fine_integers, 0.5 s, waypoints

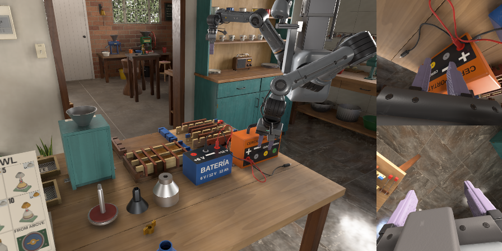R 540 -377 415, 0 0 -100, 0 -100 0, 94. L 276 508 139, -1 -36 -93, 95 -28 10, 32. Base. Camera 505 1534 638, 9 -92 -38, -99 -11 1
53986,-37739,41506,31415,-7,19,9400,27635,50839,13943,22849,16689,-3180,3228,0,0,0

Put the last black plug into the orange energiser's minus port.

53980,-37740,41510,31414,-6,21,9400,19544,46819,10814,27572,10497,-5147,3228,1,3,3
